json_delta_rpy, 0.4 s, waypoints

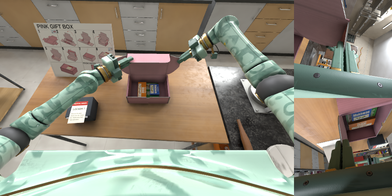R 578 -168 985, -1 67 -75, -100 0 1, 2. L 532 76 1029, 66 -75 -6, 9 0 100, 2. Base. Head 0 60. Camera 117 0 1402, 50 0 -87, 0 -100 0

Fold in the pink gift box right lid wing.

{"right": {"position": {"x": 0.1, "y": 1.1, "z": -0.5}, "rotation": {"roll": 0.5, "pitch": 0.6, "yaw": -0.3}, "grip": 0.00}, "left": {"position": {"x": -1.0, "y": -0.3, "z": -9.8}, "rotation": {"roll": 0.3, "pitch": -11.0, "yaw": -0.5}, "grip": 0.00}, "base": {"forward": 0.0, "left": 0.1, "turn_left": 0.0}, "head": {"pan": -0.1, "tilt": 0.0}}
